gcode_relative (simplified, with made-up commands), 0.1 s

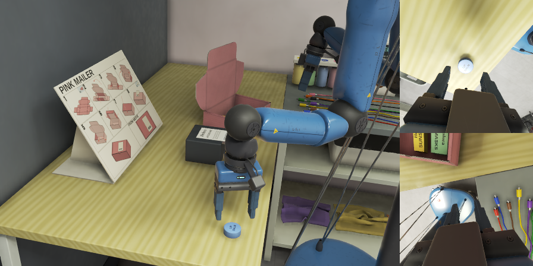R 339 -234 140, 14 17 -97, 32 -94 -12, 34. L 225 497 61, 0 0 -100, -76 -65 0, 66. Base. Camera -100 1185 617, 48 -77 -43, -84 -54 3

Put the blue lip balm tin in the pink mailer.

T2 G91 G1 X-0.2 Y0.5 Z-12.2 A0.0 B0.0 C0.0 S56.4
